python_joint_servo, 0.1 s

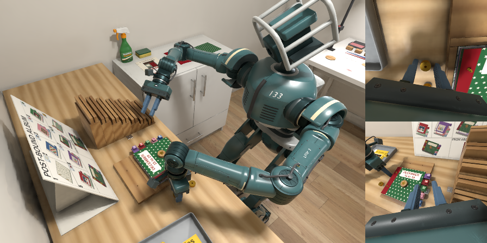R joints 79 69 -66 121 -104 52 21, 515 -200 146, 67 46 -58, 57 -82 0, 28. L joints 86 20 -82 71 -95 95 40, 555 102 14, -1 -1 -100, -17 -98 1, 38. Torso joints 255. Base. Camera 775 483 749, -39 -63 -67, -86 51 2
right.servo_j([1.385, 1.201, -1.158, 2.104, -1.812, 0.904, 0.368])
right.gripper.move(0.028)
left.servo_j([1.509, 0.355, -1.426, 1.230, -1.658, 1.665, 0.693])
left.gripper.move(0.038)
torso.move(0.255)
base.move(0.000, 0.000, 0.000)

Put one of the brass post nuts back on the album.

left.servo_j([1.511, 0.349, -1.430, 1.226, -1.660, 1.670, 0.694])
left.gripper.move(0.021)
